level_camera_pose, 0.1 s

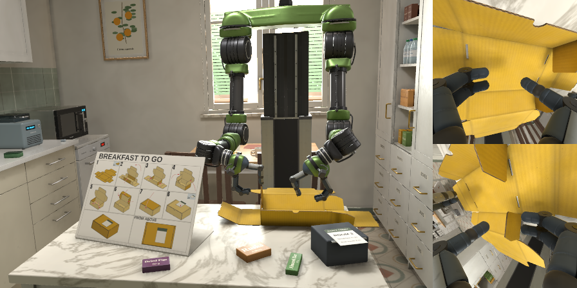R 131 425 1368, 59 80 -13, -74 60 30, 48, tips 0 -33 130, 12 32 130, -12 32 130. L 301 438 1277, -26 97 2, -96 -26 7, 48, tips 0 33 130, 12 -32 131, -12 -32 131. Base. Camera 1381, -1 18 98, 100 4 0
R533606592559580487426560530048t500500500i500500500m500500500 L575610569474597502404474507048t500500500i500500500m500500500 B500500500

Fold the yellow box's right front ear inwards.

R537604586541591491412542520048 L591605564455589504411455508048t500501500i500499500
